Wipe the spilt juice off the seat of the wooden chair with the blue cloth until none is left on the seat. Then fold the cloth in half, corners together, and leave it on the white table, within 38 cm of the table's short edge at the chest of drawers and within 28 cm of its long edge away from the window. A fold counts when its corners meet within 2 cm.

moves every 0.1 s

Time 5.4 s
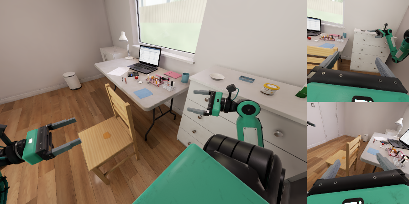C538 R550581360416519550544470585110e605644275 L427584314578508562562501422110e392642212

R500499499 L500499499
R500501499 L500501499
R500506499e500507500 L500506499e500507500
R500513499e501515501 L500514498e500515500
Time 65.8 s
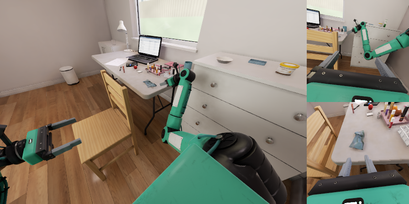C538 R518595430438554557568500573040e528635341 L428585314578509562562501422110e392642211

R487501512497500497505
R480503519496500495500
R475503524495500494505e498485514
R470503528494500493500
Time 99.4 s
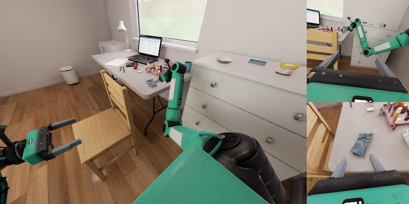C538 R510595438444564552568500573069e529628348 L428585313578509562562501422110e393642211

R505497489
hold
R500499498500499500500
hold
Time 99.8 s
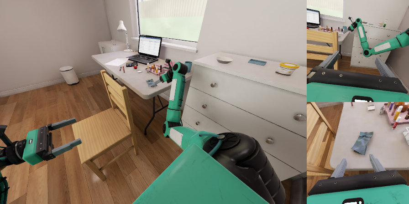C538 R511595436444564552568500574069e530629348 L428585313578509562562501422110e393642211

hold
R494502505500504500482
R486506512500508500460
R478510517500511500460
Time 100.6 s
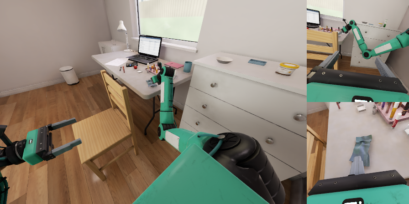C538 R499602447456565563582501557000e522630344 L428585313578509562562501422110e393642211

R494516504
R498515500501501500500
R500512498
R502506495
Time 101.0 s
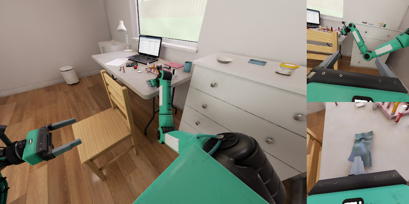C538 R498609448458564564584500555000e521633341 L428585313578509562562501422110e393642211

R504502492
R505502491
R506501491
R506500491
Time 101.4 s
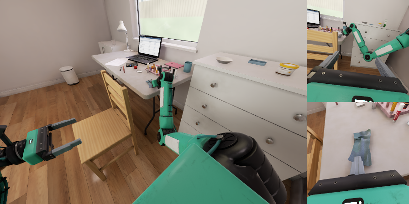C538 R500609444458564565584500555000e522635339 L428585314578509562562501422110e393642211

R506498491
R505489494e504498504
R505479495499499500526
R510474492500495500500
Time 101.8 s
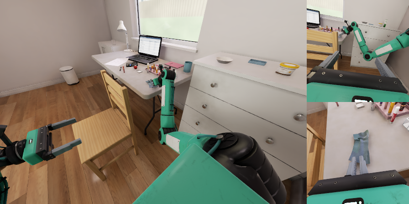C538 R502605442458564564583500555010e523634340 L428585313578509562562501422110e393642211

R517477487500490500540
R523480484500487500530
R523483483500486500523
R519488486500489500500
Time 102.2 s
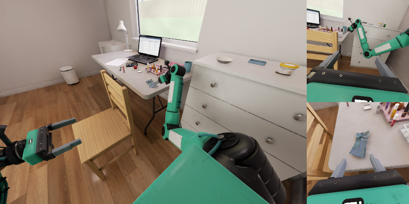C538 R511596436446564555572500570070e528631345 L428585313578509562562501422110e393642211

R513491490500492500500
R506495495
R502497498
hold
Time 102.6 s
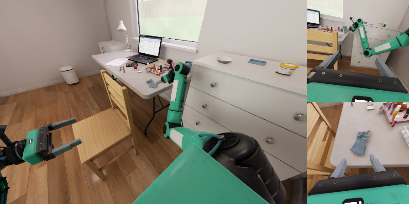C538 R513594434444564552568500573070e530630347 L428585313578509562562501422110e393642211

hold
hold
R500499499
hold
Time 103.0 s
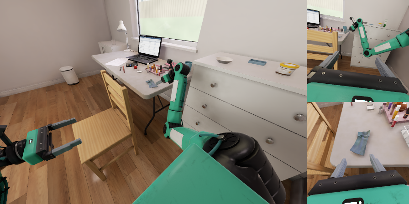C538 R513594434444564552568500573070e530630347 L428585313578509562562501422110e393642211

hold
hold
hold
hold
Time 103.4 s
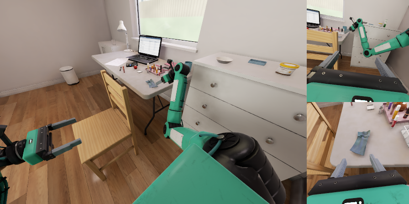C538 R513595434444564552568500573070e530630347 L428585313578509562562501422110e393642211

hold
hold
hold
hold
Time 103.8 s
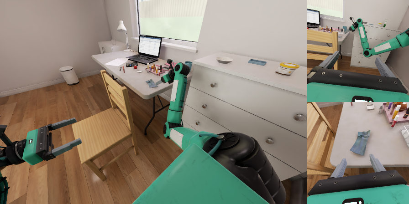C538 R513595434444564552568500573070e530630347 L428585313578509562562501422110e393642211

done
